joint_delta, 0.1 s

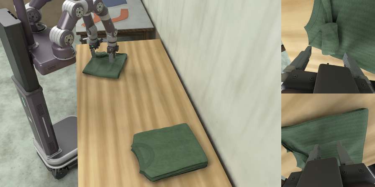R joints -13 41 45 70 1 24 67, 459 -97 884, 0 0 -100, -81 -58 0, 48. L joints -23 41 45 82 -61 15 36, 426 85 866, 16 17 -97, -71 -67 -23, 93. Torso joints 820. Base. Camera -455 -1396 1955, 51 54 -67, 75 -66 4

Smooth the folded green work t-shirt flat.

R490444544568495448508496 L514543419546560477414500 B500500500
